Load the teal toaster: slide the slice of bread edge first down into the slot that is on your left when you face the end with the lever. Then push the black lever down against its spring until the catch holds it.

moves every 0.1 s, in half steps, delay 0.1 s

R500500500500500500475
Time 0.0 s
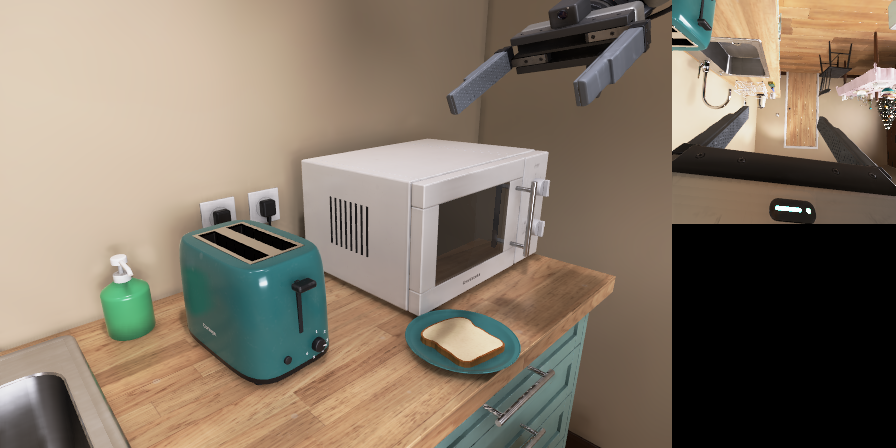C519 R543509364430539440562490422128e617450328

R503510504504496499500
R506524511512490496460
R512544522521480493474
R517560530531472489468
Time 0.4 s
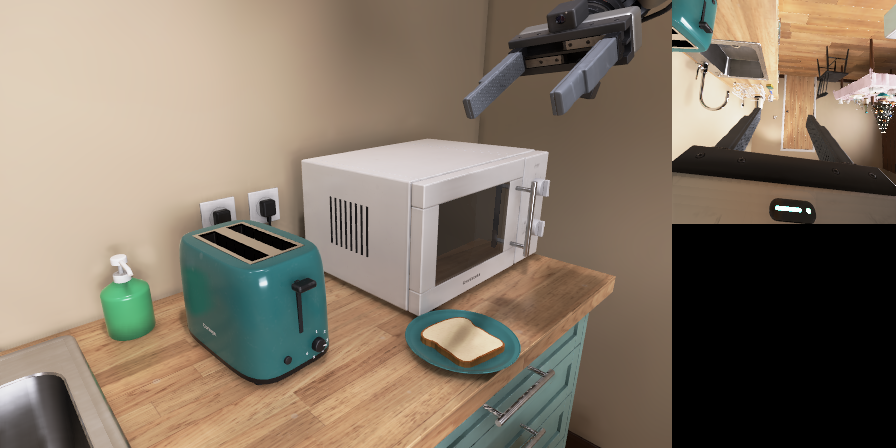C519 R543511365433543439564493424078e617450330

R522576537539464488500
R525586545545460487472
R526592551548458484500
R526594553548456484475
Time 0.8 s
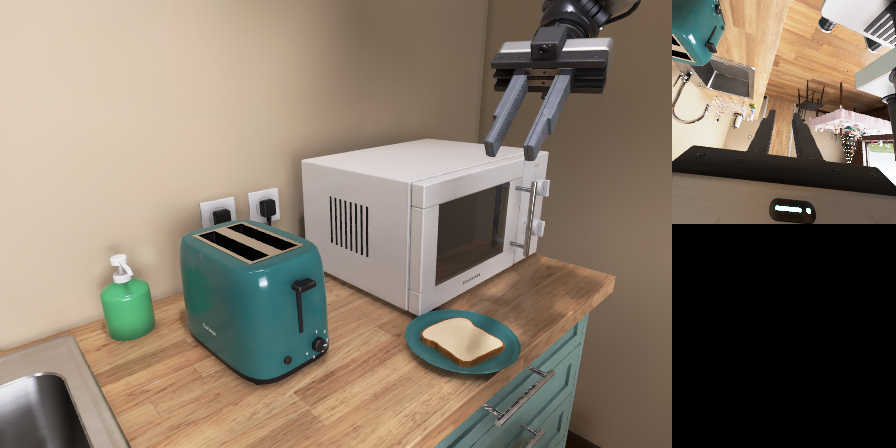C519 R547525372451562439580504440029e617453339

R526594553548456484500
R527592555548456484500
R527590559550456484500
R527590559550456484500
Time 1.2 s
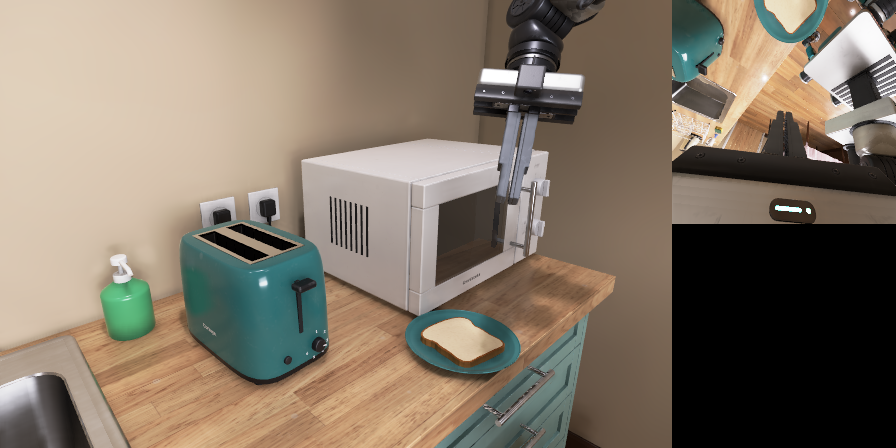C519 R552542382474583450594510467003e614456345

R525590559550456484500
R525590559550456484500
R524590561550456484500e486500498
R524588563550456484500
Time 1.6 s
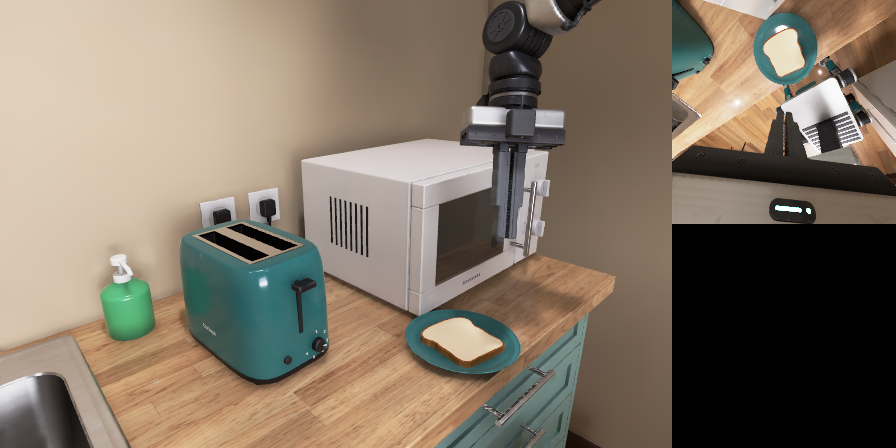C519 R557559393493596473600506497003e610457346

R522588563550456484500
R522588561550456484500
R519590560550456484500
R519590560548458484500
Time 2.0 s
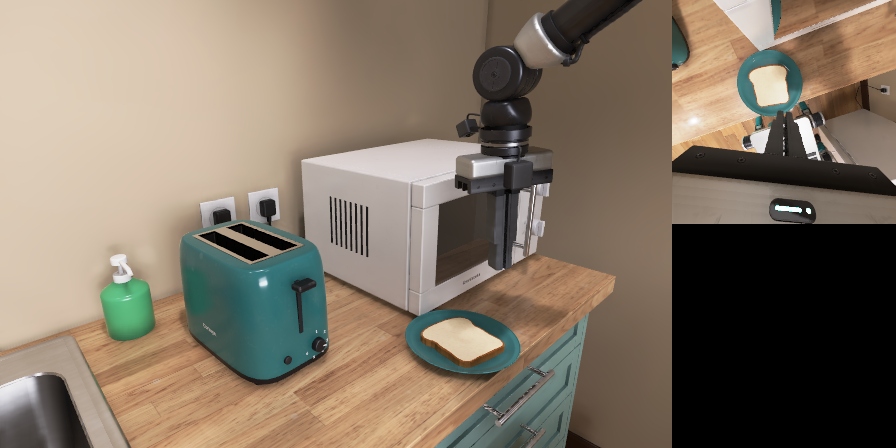C519 R561575405507600504597493525003e607457346

R516588552545460487500
R513584545541464488500
R509572531533472491500
R505556521523480494500
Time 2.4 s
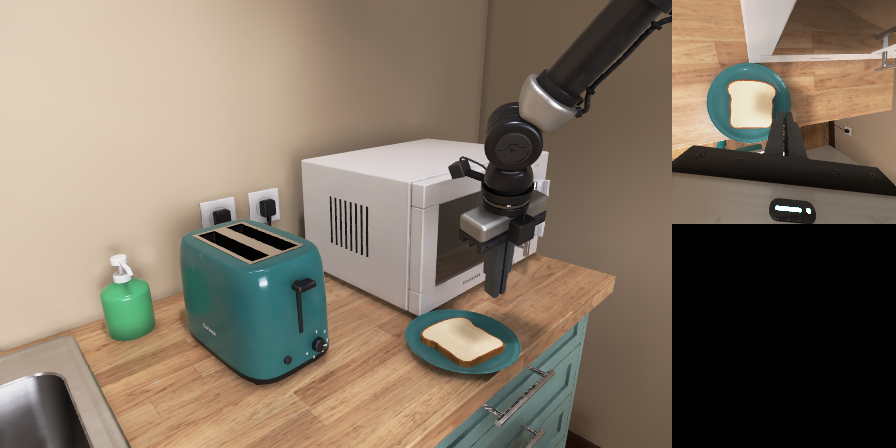C519 R564591414511594532586475544003e599459348

R504534514516488496500e471512507
Re486506504
hold
hold
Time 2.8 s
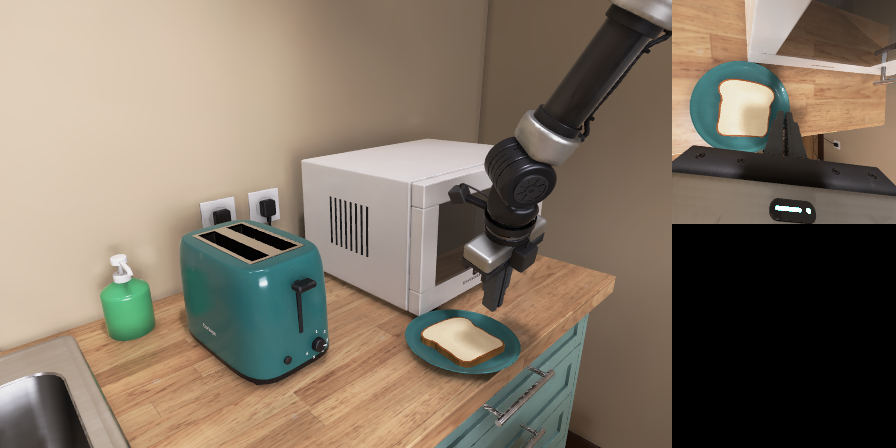C519 R564597416510590541582469548003e593461349

R500504502
R501520506499502494500
R499538508496502490500
R499548508496502488500
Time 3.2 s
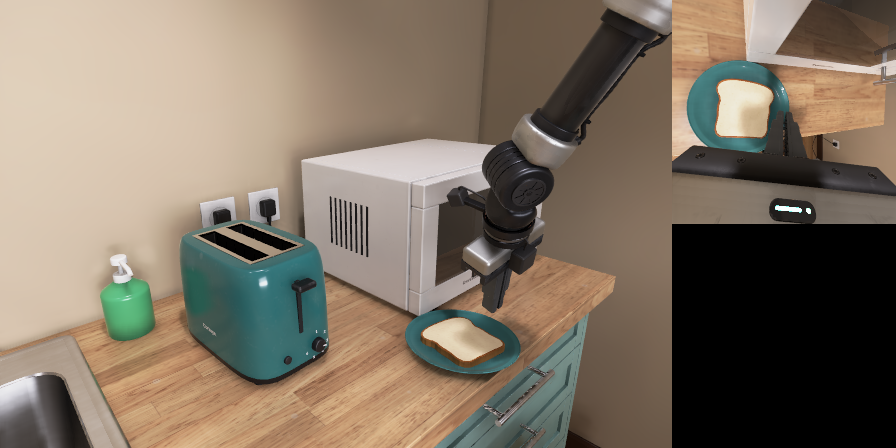C519 R564599417512590541582468547003e592462350

R501546506499502492500
R500540502
R498534500500500498500
R484522490
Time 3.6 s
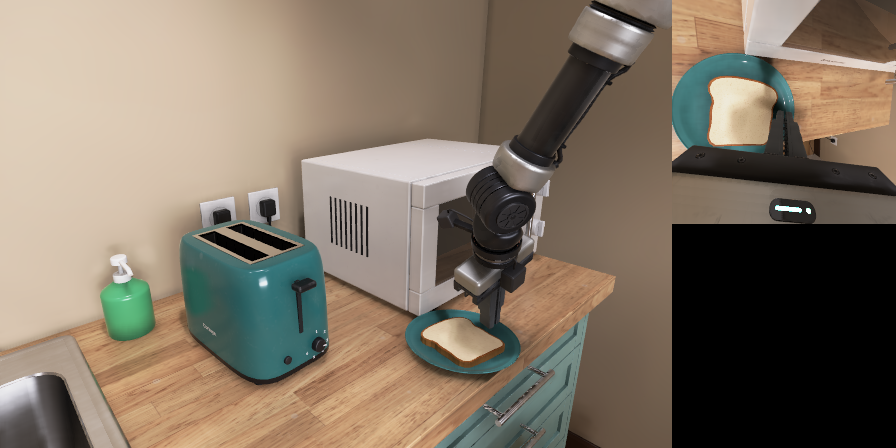C519 R564607418517590540581464547003e586468356

R469510481
R456500474
R449498471
R449500469
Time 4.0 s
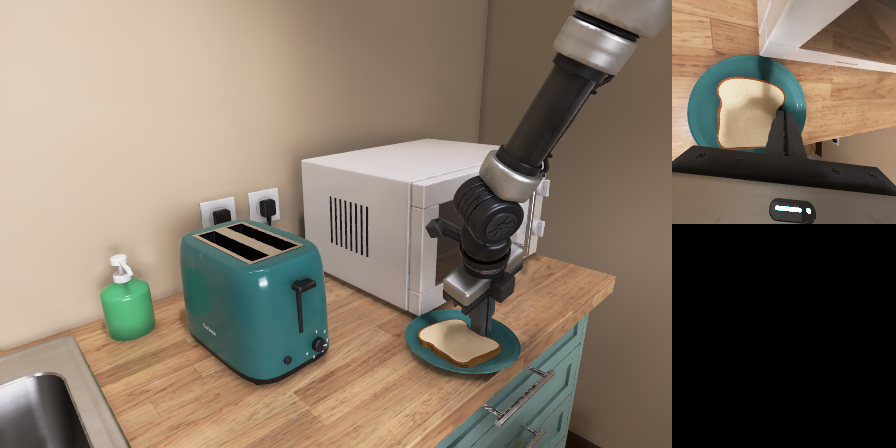C519 R559609415517590540581464547003e583470356

R447500470
R451500471
R458500474
R473500482
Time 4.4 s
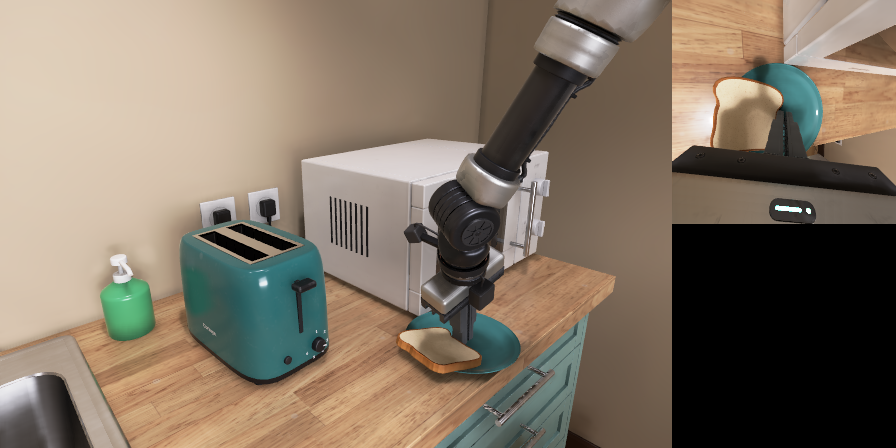C519 R550609409517590540581464547003e578471354

R487500492
hold
hold
hold
R505486503505500493500e499498496
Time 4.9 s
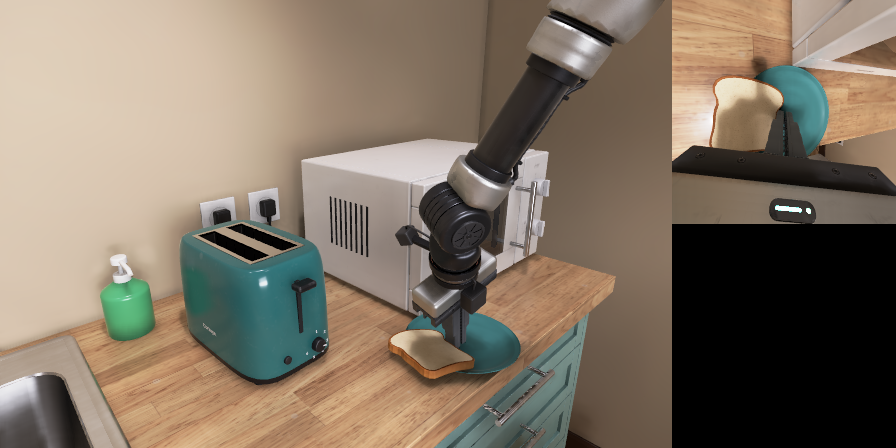C519 R547609408517590540581464547003e576471353

R507470505512502486500e492496487
R509454505519502477500
R504446501522502470533
R484450490523502466500
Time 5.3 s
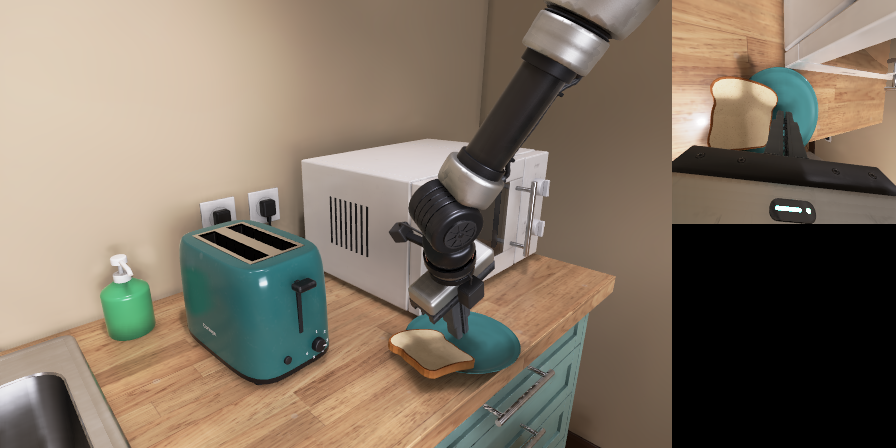C519 R548603408526585546577453544003e575471351

R460458478525500464534
R438472463524498462500
R425480457526496462503
R418484454526496462500
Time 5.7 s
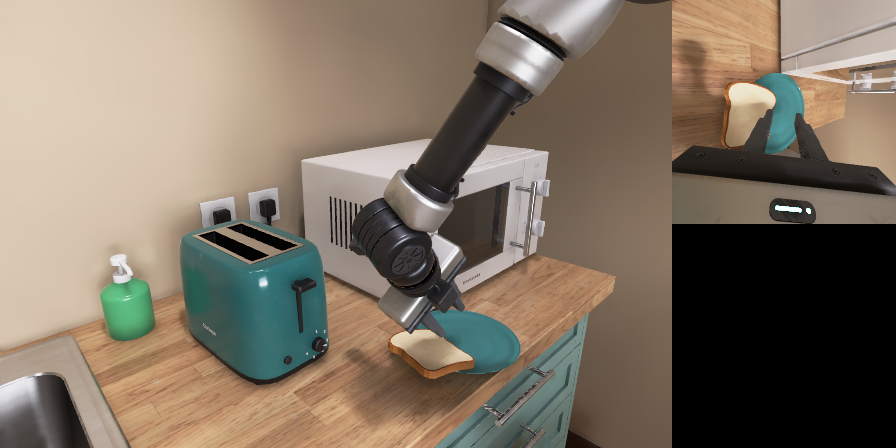C519 R541596404543569558564431535044e563476346

R416484452524496462504
R420490454524498462500
R427500459522498462500
R447524470521498466500
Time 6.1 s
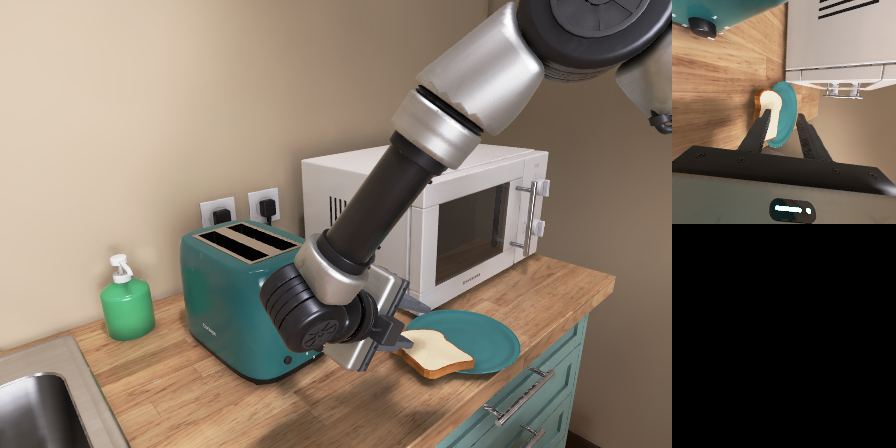C519 R526594396556548568544414524048e545491338

R471544484516498473500
R493552495511498480500
R502548502508498487500e478568499
R511532506
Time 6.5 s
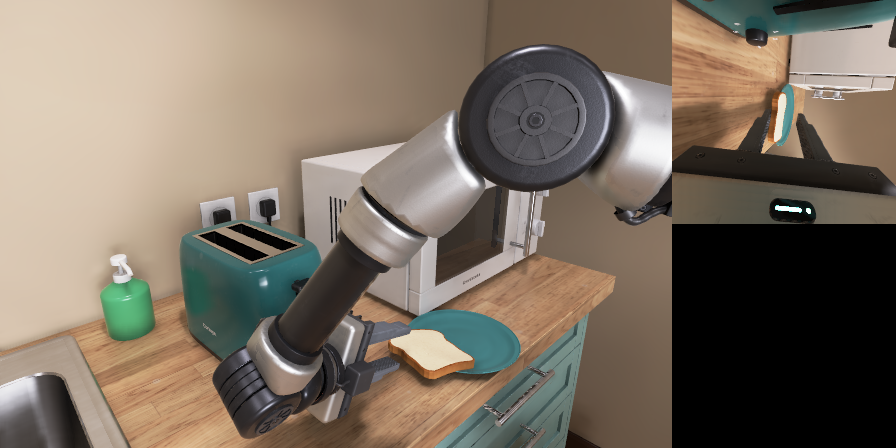C519 R520601393562531572529406516048e534511332

R518516511
R527502516
R533500519
R535500519
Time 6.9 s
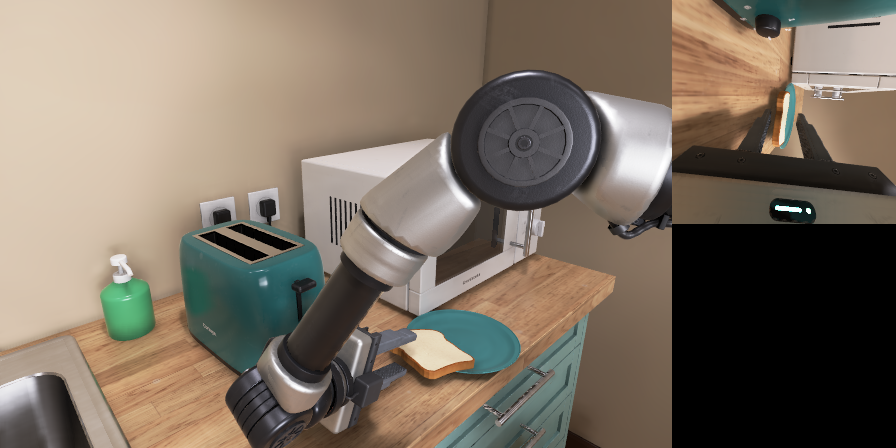C519 R524604395562529573527405515048e533514334

R533500517
R522500511
hold
hold
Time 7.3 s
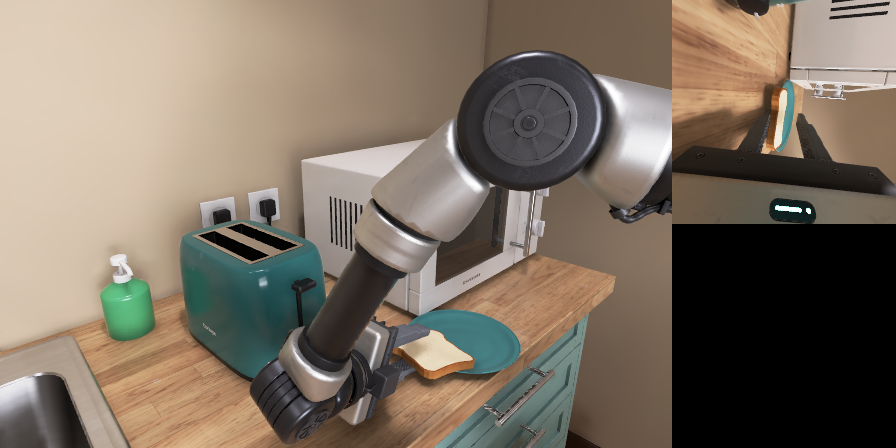C519 R529604397562529573527405515048e535511336

hold
R500500500500500500461
hold
hold
hold
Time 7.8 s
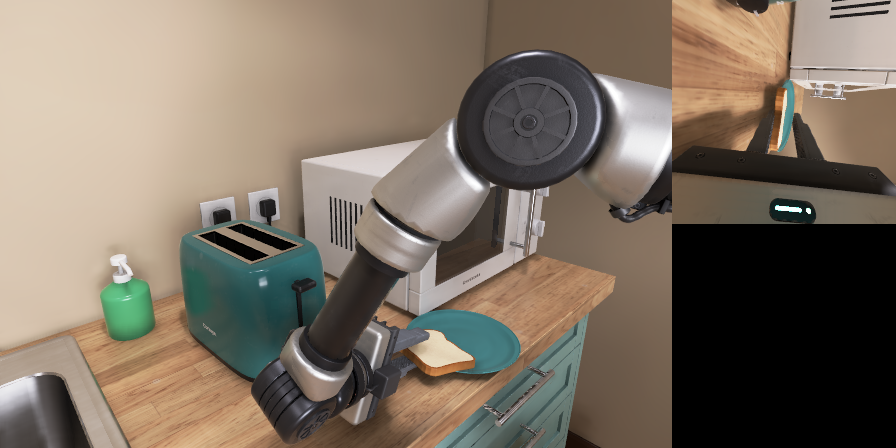C519 R529604397562529573527405515023e535511336

R500498500
R500490502497500507500
R503480504492500513500
R505468503487500522500
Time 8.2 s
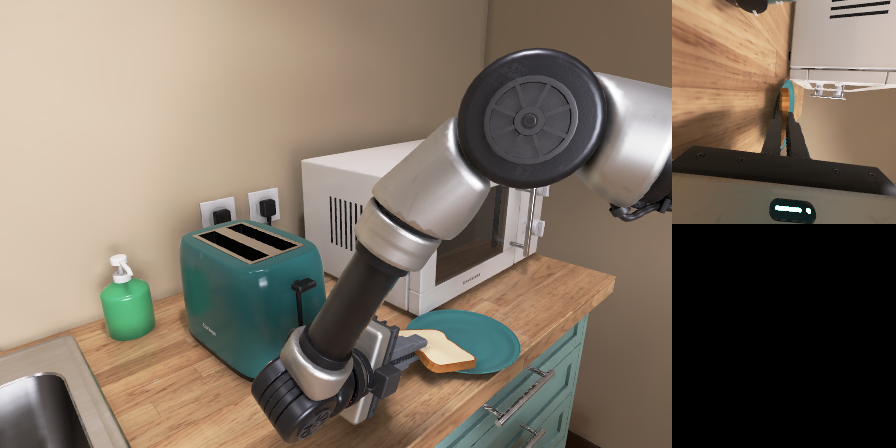C519 R529603397562530573528405515009e535510336

R506458501484500529500
R506450501483500533500
R504446499481500535500
R499444496479500536500
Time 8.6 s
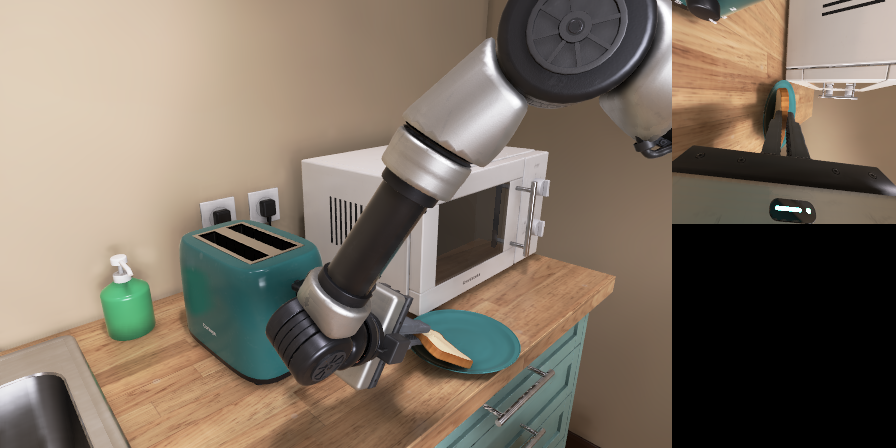C519 R530596398555546569543413524008e543494338

R493442491477498536500
R488442486477498536500
R483440482477498536500
R479440479479498536500
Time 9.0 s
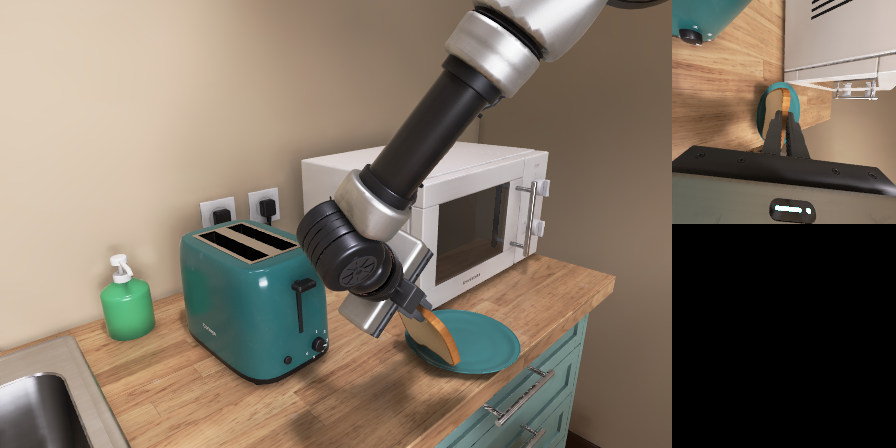C519 R529586397542566562561429535008e559475338

R474438476479496536500
R474438474477494536500
R471436472477494536500
R471436472477494536500
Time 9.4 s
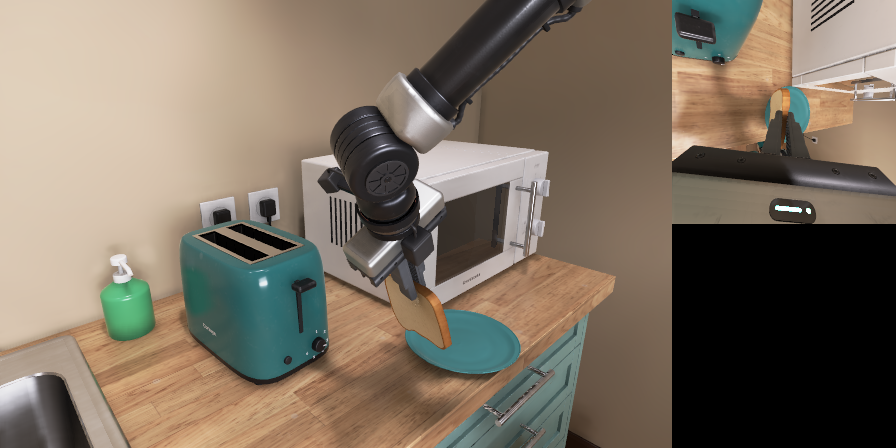C519 R525575392523582553574450545008e575462335

R469436470479496534500
R471440472479496532500
R472444474481496531500
R477452479484496527500
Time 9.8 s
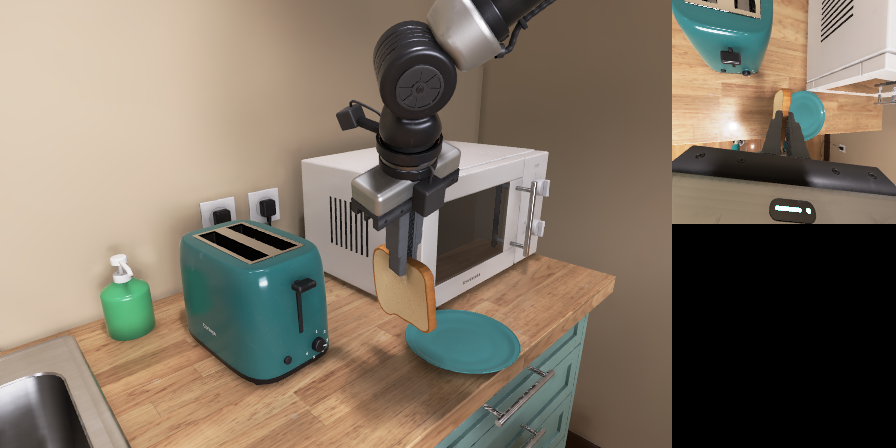C519 R520563387503591542581473553008e588454330

R483464484487496520500
R490480489
hold
hold
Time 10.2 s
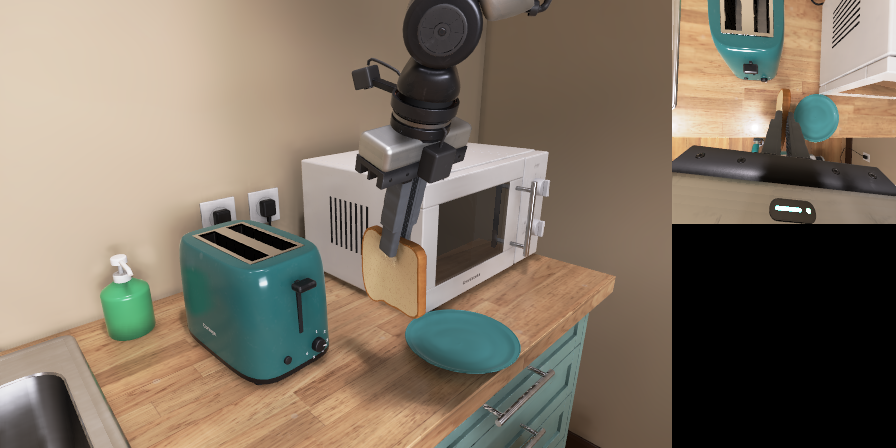C519 R516556384489594534582489556008e596451326

hold
hold
hold
hold
